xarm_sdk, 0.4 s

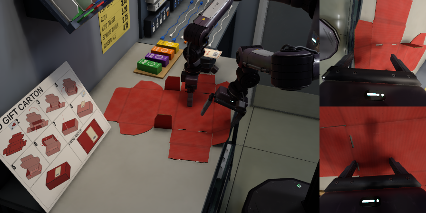R 522 -194 15, 1 0 -100, 22 97 0, 99. L 452 15 59, 39 -8 -92, 90 -20 39, 110. Base. Camera 728 1039 891, -5 -80 -60, -100 6 -1
right.set_servo_cartesian([521.6, -193.7, 14.9, -179.9, 0.4, 167.1])
right.set_gripper_position(763)
left.set_servo_cartesian([452.3, 14.6, 59.0, 156.8, -0.3, 77.6])
left.set_gripper_position(850)
base.move(0.0, 0.0, 0.0)

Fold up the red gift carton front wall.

right.set_servo_cartesian([519.4, -194.4, 2.2, -179.9, 0.1, 168.0])
right.set_gripper_position(771)
left.set_servo_cartesian([478.1, 7.7, 77.5, 162.6, 0.3, 77.8])
